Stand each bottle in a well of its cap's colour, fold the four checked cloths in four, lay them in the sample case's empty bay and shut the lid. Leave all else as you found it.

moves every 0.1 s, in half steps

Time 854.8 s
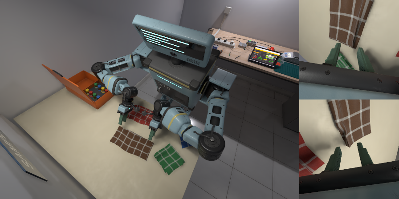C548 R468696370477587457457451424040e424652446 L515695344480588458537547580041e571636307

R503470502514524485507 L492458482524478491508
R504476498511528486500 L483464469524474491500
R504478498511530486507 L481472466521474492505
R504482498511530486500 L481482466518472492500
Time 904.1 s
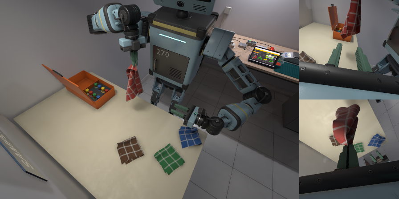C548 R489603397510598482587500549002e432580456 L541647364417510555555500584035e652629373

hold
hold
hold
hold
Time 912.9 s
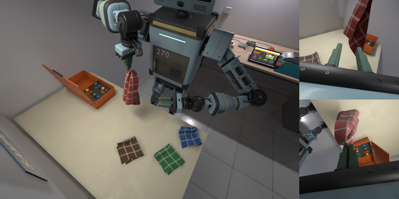C548 R481603391491599509430500428002e445559450 L522649376401508509509500600035e652635376

R500500500500538500500 L491500507500496500500
R500500500500538500500 L491500507500494500500
R500500500500538500500 L490500506500494500500
R500500500500538500500 L490500506500496500500
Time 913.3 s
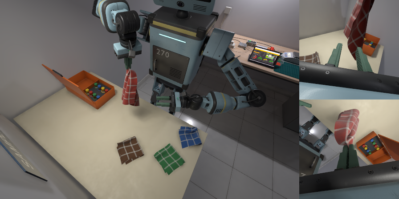C548 R481603391495599511411500454002e446558451 L519650377400508505505500600035e650635375

R500498500499538502500 L491502507500496500500
R500500500499538502500e504488505 L491502507500494500500
R502500501500538500500 L490500506500494500500
R500500500500538500500 L490500506499494502500
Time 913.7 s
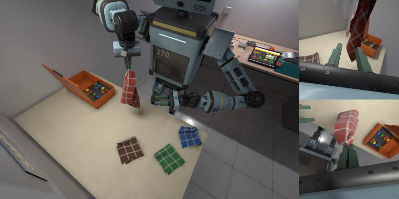C548 R481603391497599512402500478002e446556451 L518650379400508502502500600035e648635374

R500500500500538500500 L490502506
R500500500500538500500 L490500506500496500500
R500500500499538502500 L491500507500494500500
R500500500499538502500 L491500507500494500500
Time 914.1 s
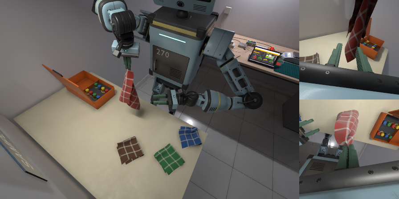C548 R482603391501599513401500510002e446556452 L515650380400507497498500600035e646637373

R500500500500536500500e500490507 L491502507500496500500
R500500500500530500500 L492500505502496501500
R500500500498526499500 L494500503502496501500
R500498500498520499500 L495500501
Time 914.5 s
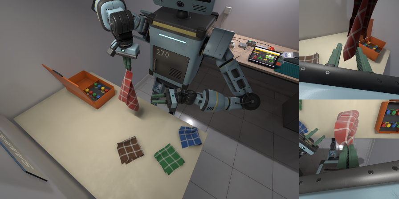C548 R482603391504599512406500534002e446554454 L514650381400507494494500600035e644639373

R500500500500514500500 L496500502500498500500
hold
hold
L500500500
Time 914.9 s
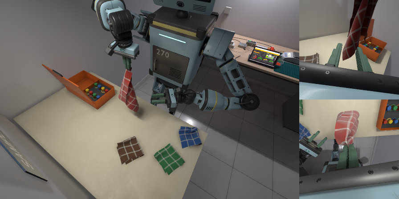C548 R482603391505599512408500539002e446554454 L513650381400507493493500600035e643639372

hold
L497500501
L492502498500506500500
L484504491500514500500
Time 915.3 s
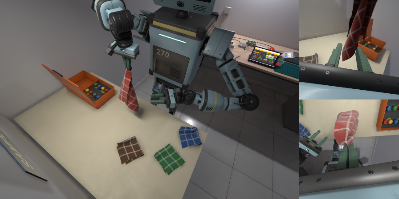C548 R482603391505599512408500539002e446554454 L512650381400507497497500600035e642639372

L474504485500520500500
L465504481500526500500
L461506479500530500500
L461506479498532499500
